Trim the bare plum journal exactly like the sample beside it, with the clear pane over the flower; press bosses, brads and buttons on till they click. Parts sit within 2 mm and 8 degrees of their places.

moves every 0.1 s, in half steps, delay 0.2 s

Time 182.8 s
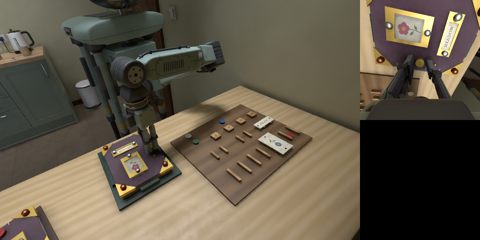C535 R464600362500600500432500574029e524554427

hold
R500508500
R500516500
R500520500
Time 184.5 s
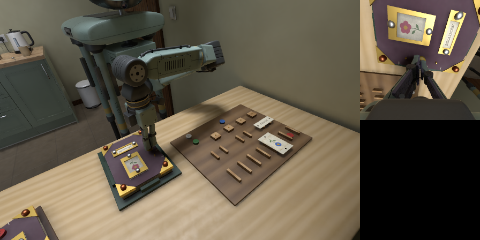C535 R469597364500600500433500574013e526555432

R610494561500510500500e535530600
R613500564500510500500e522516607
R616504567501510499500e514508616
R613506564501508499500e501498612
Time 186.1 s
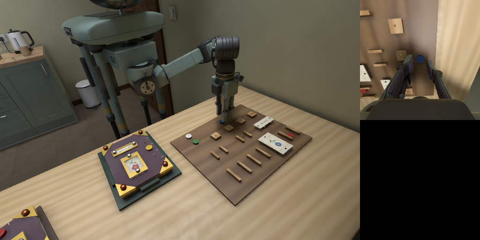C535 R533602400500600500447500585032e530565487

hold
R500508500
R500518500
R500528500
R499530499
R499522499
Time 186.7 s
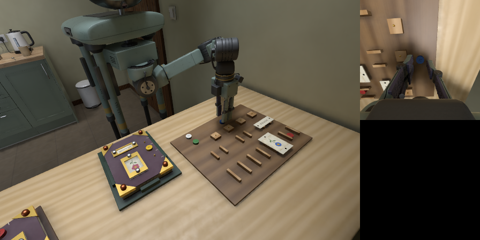C535 R533605400500600500447500585032e531567487

R500514500
hold
R500502500
R500500500500500500468
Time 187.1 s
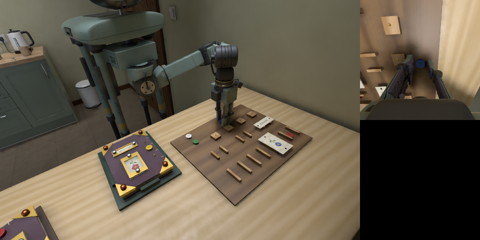C535 R533609400500600500447500585032e531569488

hold
hold
hold
hold
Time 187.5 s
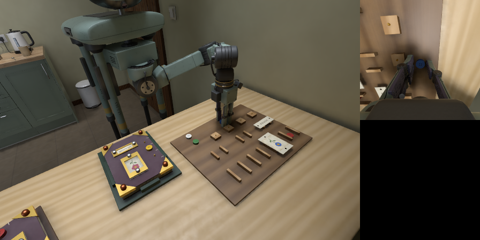C535 R533609400500600500447500585024e531569488

hold
hold
hold
hold
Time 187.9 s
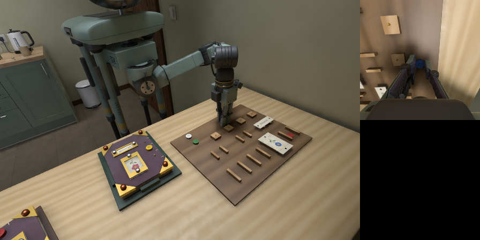C535 R533609400500600500447500585020e531569488

hold
R499492501e496486499
R496480499
R479464491500498500500
R454454481500496500500
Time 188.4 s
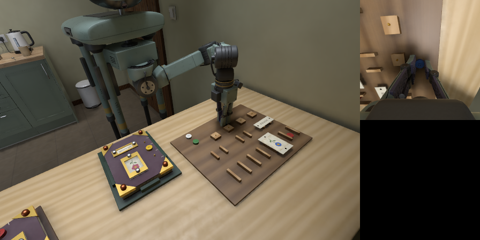C535 R532608400500600500447500585020e531566488

R420452468500494500500e498460462
R393458456500492500500e495448448
R380470449501492501500e493446435
R373484448500492503500e493452427
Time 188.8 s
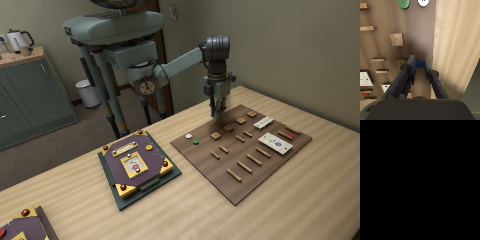C535 R517597393501600500444501583020e530558480

R371494446499492501500e502480411
R371498446499492501500e501490398
R373502448500490503500e499500385
R376504448500490503500e490500380
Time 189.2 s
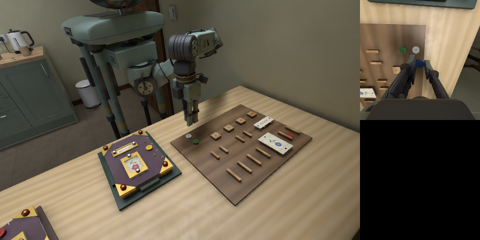C535 R493595383501600500440501580020e529551461

R383506452499492501500e485512377
R397506457499494501500e476506394
R421506466499494501500e478510416
R447506477e484518438
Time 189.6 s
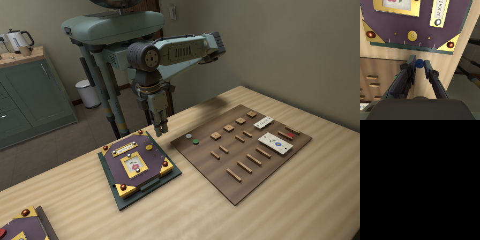C535 R465596372500600500434500575020e526551436

R470506488499498501500e494518463
R487504493
hold
R500500500
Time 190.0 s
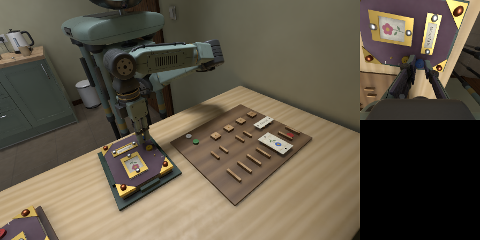C535 R457597368500600500433500574020e523554427

hold
R500500500
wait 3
R503504503
R507508507
R509510508
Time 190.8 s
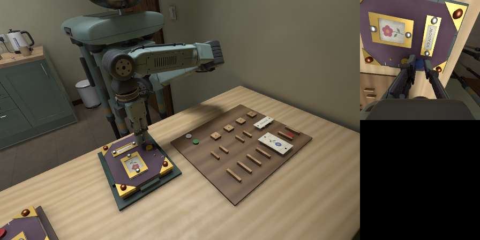C535 R457597368500600500433500574020e524554427

R509512508
R506512506
R501510501
R500508500
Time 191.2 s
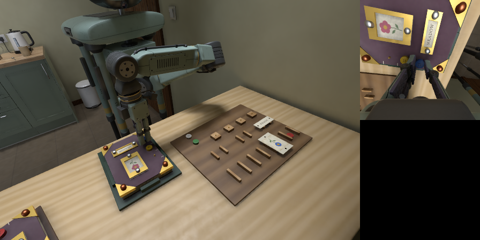C535 R459600370500600500433500574020e525556429

R500508500
hold
hold
hold
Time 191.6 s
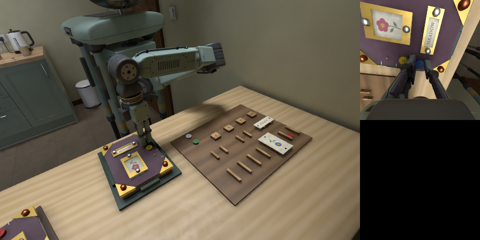C535 R459601370500600500433500574020e525557429

R500500500500500500510
R500500500500500500507
hold
hold
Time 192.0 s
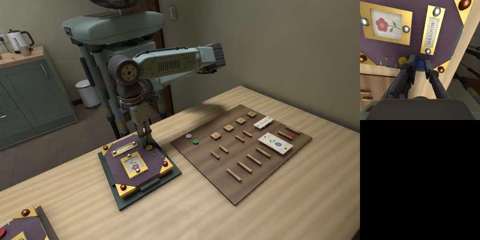C535 R459601370500600500433500574024e525557429

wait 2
R500496500
R500494500
R500492500
R500494500500500500473
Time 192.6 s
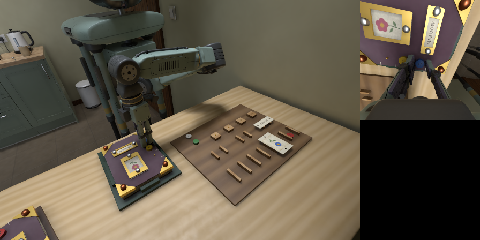C535 R459601370500600500433500574027e525556429

R501496499
R503500494
hold
R501502499
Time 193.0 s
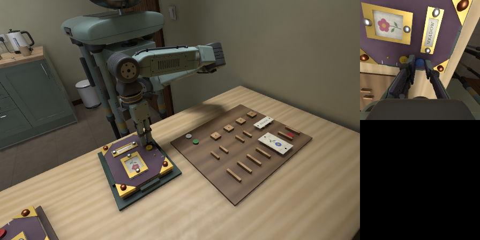C535 R459600370500600500433500574015e525556429

R500508500
R500516500
R500520500
R500526500
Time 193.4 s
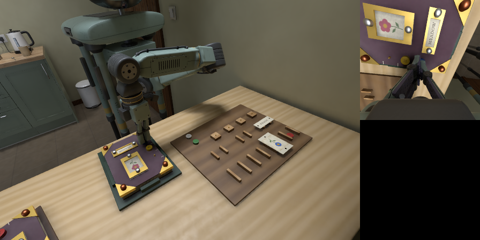C535 R459601369500600500433500574000e525557428

R500530500
R500532500
R500534500
hold
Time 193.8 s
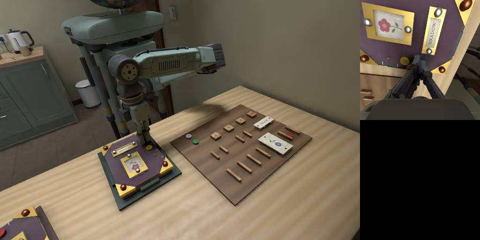C535 R459601369500600499433501574000e526557428

hold
R500518500e500498503
R500502500
R500494500
R506488500500500500540
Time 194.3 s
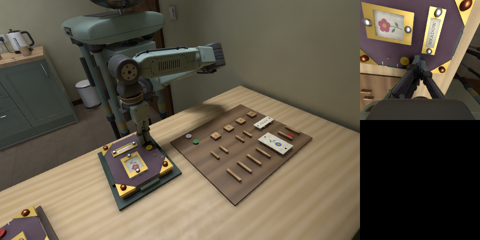C535 R459601369500600500433500574000e525556429

R525482499500500500540
R550478500500502500540
R585480501500504500540
R616486500500506500540e528526560
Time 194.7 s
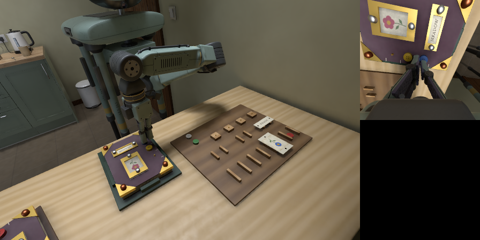C535 R464597369500600500433500574010e527557432

R633494500500506500534e524516573
R641498500500506500500e516500576
R640500501500506497500e511500563
R640502501500506497500e507498554
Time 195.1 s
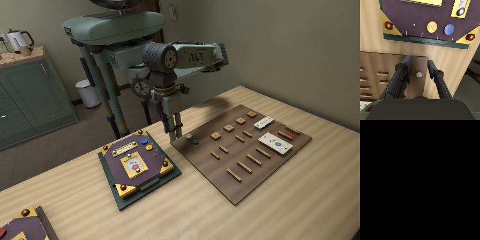C535 R491595369499600500436499577045e532560446

R641502500500506497500e501490545
R641500500499506499500e501496531
R640498498499506499500e505510513
R643502498500506497500e506516500
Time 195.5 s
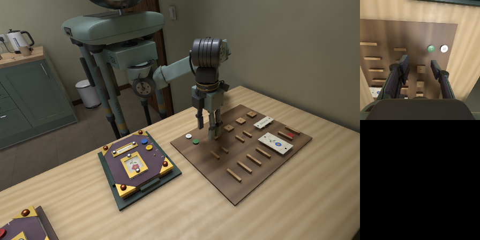C535 R521595370499600500440500580052e533560456

R643504498500506497500e504514490
R637508498500506497500e501510482
R639512500500506497500e499508472
R640516498500506497500e496508460
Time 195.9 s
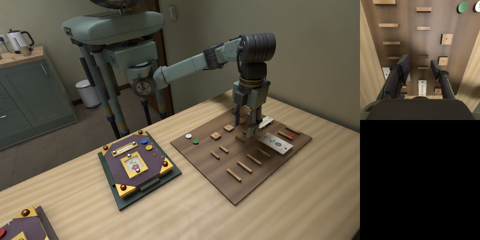C535 R555596370499600500444499583052e534563454

R629518499500506497500e495508448
R616518497e490508441
R589516497498504496500
R561514497
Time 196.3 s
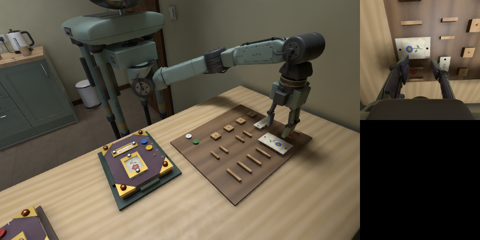C535 R579600370499600500447499585052e533565442

R534510496
R514506497
hold
R500500497
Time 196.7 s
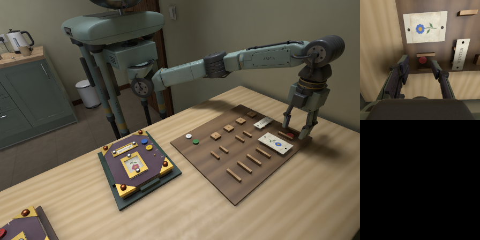C535 R588602370500600500448500585052e532566436

hold
hold
hold
R500504500500498500500
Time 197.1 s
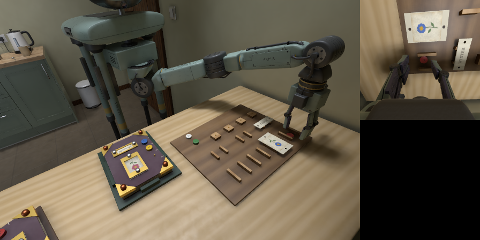C535 R588602370500600500448500585052e532566436

R501510501500496500500
R501516501500492500500
R503520500500492500500
R503524500500494500500
R501524501
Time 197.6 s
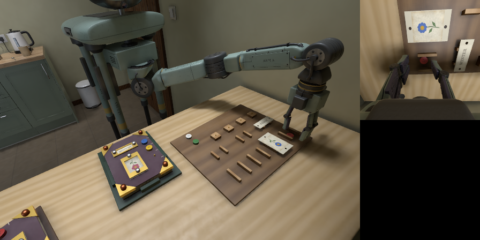C535 R588604370500600500444500583052e532568437

R500518500
R500510500
R500504500
hold
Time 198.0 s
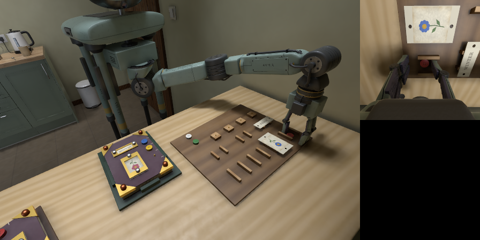C535 R588609370500600500443500582052e533570439

R500500500500500500460
R500500500500500500460
R500500500500500500460
R500500500500500500460
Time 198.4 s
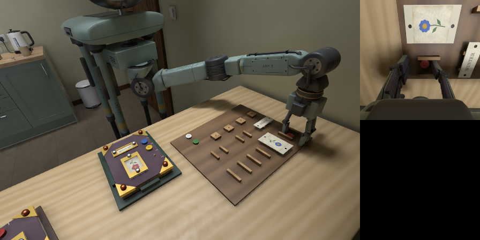C535 R588609370501600500443500582046e533570439

R500500500500500500460
R500500500500500500466
hold
hold
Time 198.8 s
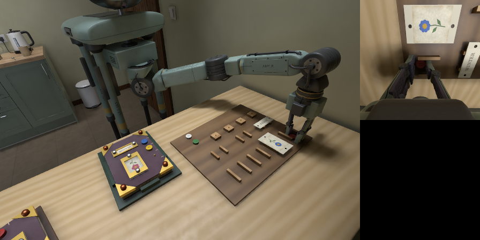C535 R588609370501600500443500582021e533570439

hold
hold
hold
hold
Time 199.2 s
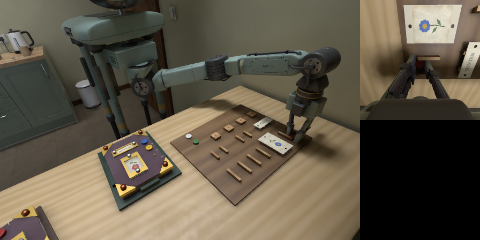C535 R588609370501600500443500582020e533570439

R500490500
R494478500
R476464496500508500500
R453456494500516500500e499476518
R419452489501526501500e498474534
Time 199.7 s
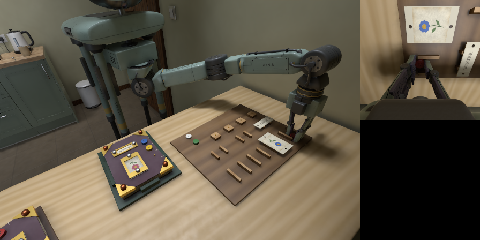C535 R587606370501600500443500582020e533568439

R391456487501536501500e501476540
R377472484500542503500e504488537
R369484483500544503500e502490530
R367494483500544503500e496478524
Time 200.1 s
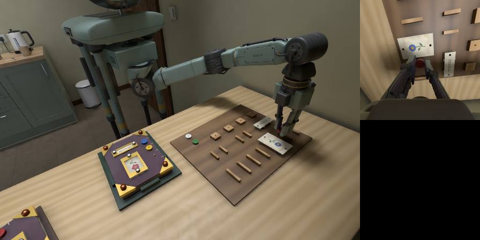C535 R569597368501600500462501593020e533564447

R367500483500544503500e493476513
R369502483500542503500e496490499
R369502483500542503500e498500487
R368500482500544503500e497500475
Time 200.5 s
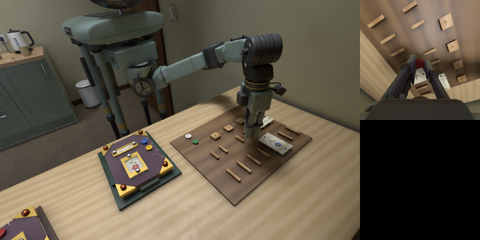C535 R537596364501600500497500600020e532560450

R365500482500546503500e494496466
R365500482500544503500e491494458
R369500483501542501500e489498448
R369500483501544501500e485498441
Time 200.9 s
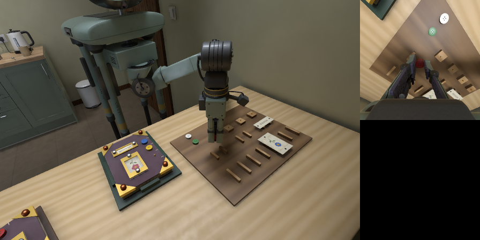C535 R509596360501600500530500596020e531559444

R368502482500544503500e479496433
R378504483499540501500e477496437
R395504485499534501500e476496441
R416506489500528503500
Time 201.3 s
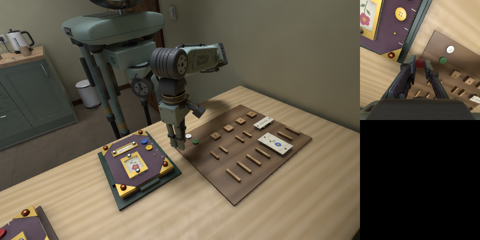C535 R485596357501600500555499584020e527558431

R443506493501520501500
R469504495
R486502497499504501500
hold
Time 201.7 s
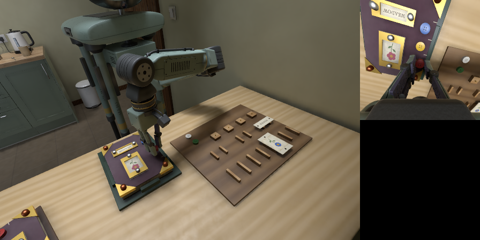C535 R468597355501600500569499572020e523558423

hold
hold
hold
hold
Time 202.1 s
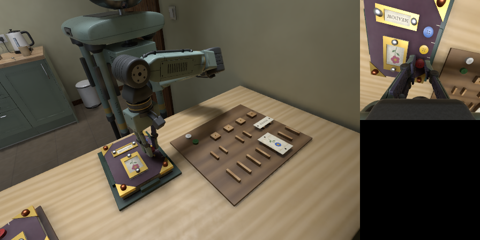C535 R468597355500600500570500572020e523558423

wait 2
R503504497
R508508494
R510512493
R508512494
R504512496
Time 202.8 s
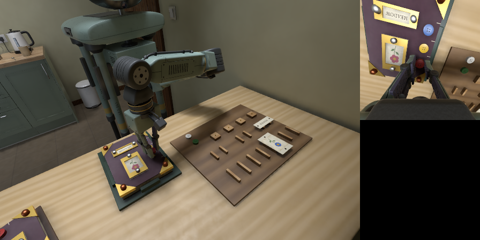C535 R469599354500600500570500572020e524560422

R501510499
R500508500
R500506500
hold
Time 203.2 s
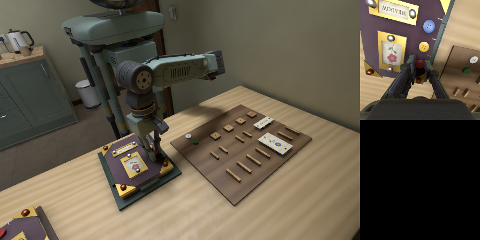C535 R470601353500600500570500572020e524561422

hold
hold
R500500500500500500510
hold
hold
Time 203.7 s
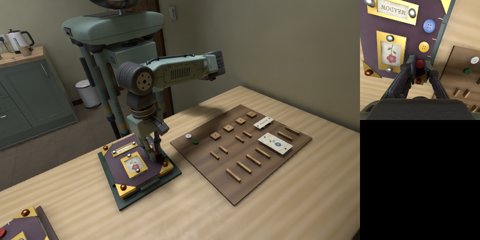C535 R470601353500600500570500572020e524561422

hold
hold
hold
R500496500
R500494500e496488502
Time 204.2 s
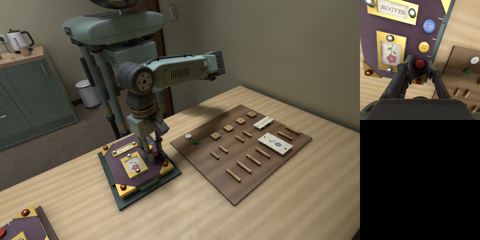C535 R470601353500600500570500572030e524561422

R500492500
R499494499500500500470
R496496499
R494498497
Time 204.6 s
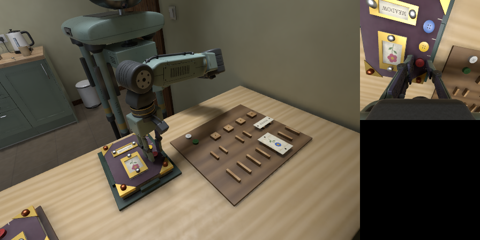C535 R470600353500600500570500572030e524559423

hold
R500502500
R500510500
R500516500
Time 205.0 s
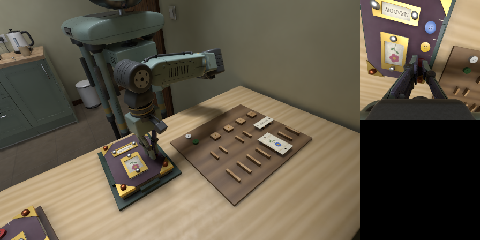C535 R469600353500600500570500572000e524559422

R500520500
R500528500
R500532500
R501534499
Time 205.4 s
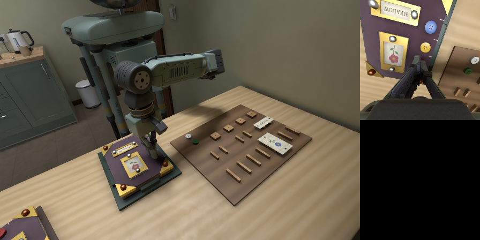C535 R469601353500600499570501572000e524560422

hold
hold
R501518499
R501502499
R500496500e497492500
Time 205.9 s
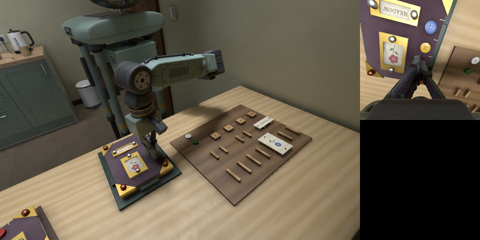C535 R469601353500600499570501572000e524561422

R500488500e497488503
R497476503e494482503
R492468506500500500540e493482502
R482460516500500500540
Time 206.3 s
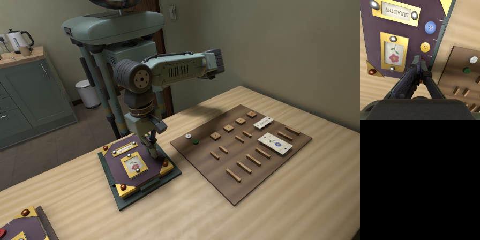C535 R469598353500600500570500572000e523558422

R474456525500500500540
R465450530500500500540
R460450533501500499540e484466502
R458452535501500499540e483464503
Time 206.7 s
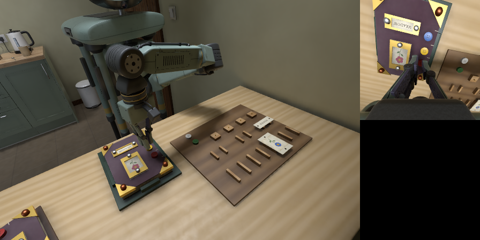C535 R463589358500600499570501572018e521554422

R458452535500500500540e483466503
R461458532501500501540e484474502
R468466528501500501540e486478500
R475476520500500500540e489482500
